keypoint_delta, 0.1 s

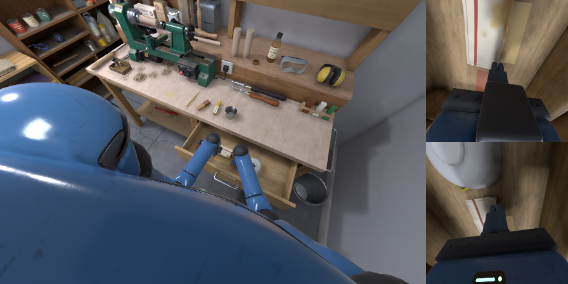R 152 864 325, 7 99 14, -45 15 -88, 2. L 16 865 395, 7 99 13, -45 15 -88, 2. Base. Camera 902, 0 88 48, 100 0 0

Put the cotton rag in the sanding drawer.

R494511489493504484497501491 L493510489497501491493504484 B500500500
